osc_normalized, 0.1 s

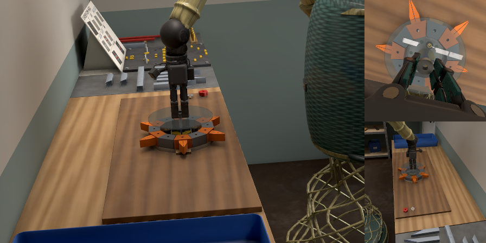R 588 121 114, 0 0 -100, 11 -99 0, 35. Camera 440 1735 704, 8 -93 -36, -100 -6 -6

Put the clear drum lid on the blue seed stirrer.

[0.000, 0.000, -0.015, 0.000, 0.000, 0.000, 1.00]
